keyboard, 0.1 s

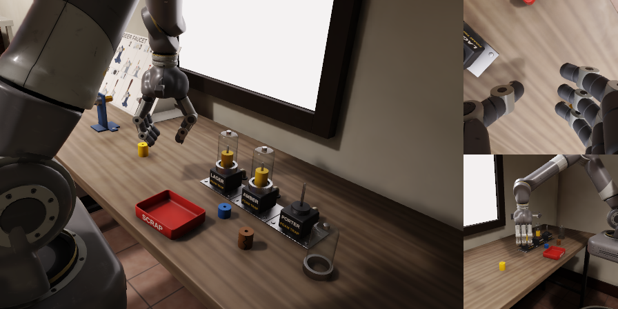R -146 362 856, 0 100 -1, -100 0 3, 45, tips 0 -35 176, 30 33 178, 0 34 178, -30 33 178. Camera 485, 3 43 90, 100 -6 0

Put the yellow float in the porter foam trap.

> a16 r1 w21 x1
